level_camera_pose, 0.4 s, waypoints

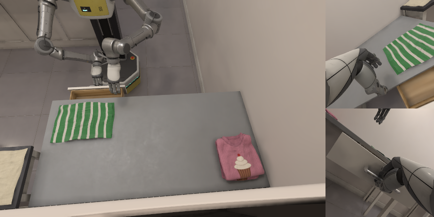R -434 1134 743, 4 80 -60, 6 -60 -80, 0, tips 18 49 132, 26 57 134, 6 54 133, -11 57 132. L -261 882 589, -6 100 5, -8 -6 99, 71, tips 12 -7 134, 25 -94 135, 6 -94 136, -12 -95 131. Base. Camera 1844, 3 89 45, 100 -3 0
R391783436504580440506440420000t500500500i500500500m500500500r500500500 L435721397494600505492494599071t500500500i500500500m500500500r500500500 B500500500

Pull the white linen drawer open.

R391783445504580440506440420000t501527485i494480489m500494496r499494498 L435720397494600505492495600071r500501500
